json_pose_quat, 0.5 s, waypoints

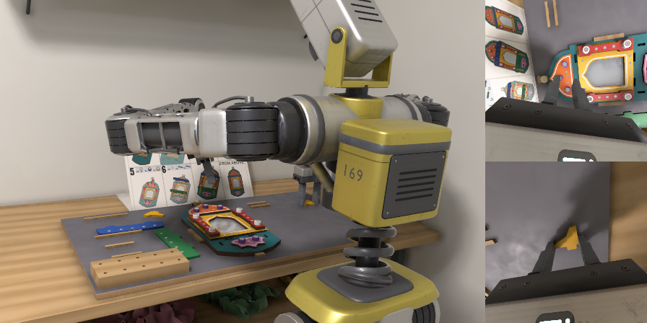R 503 -299 28, 0 0 -100, 0 -100 0, 45. L 515 57 139, 7 -36 -93, -93 32 -20, 24. Base. Camera -610 630 509, 83 -50 -25, -50 -86 7
{"right": {"position": [0.503, -0.299, 0.028], "rotation": [0.002, -1.000, 0.002, 0.001], "gripper": 0.045}, "left": {"position": [0.515, 0.057, 0.139], "rotation": [0.074, 0.556, -0.809, 0.174], "gripper": 0.024}, "base": [0.000, 0.000, 0.000]}

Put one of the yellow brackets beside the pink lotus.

{"right": {"position": [0.502, -0.298, 0.057], "rotation": [0.001, -1.000, -0.003, -0.003], "gripper": 0.035}, "left": {"position": [0.442, 0.066, 0.184], "rotation": [0.046, 0.211, -0.927, 0.307]}}
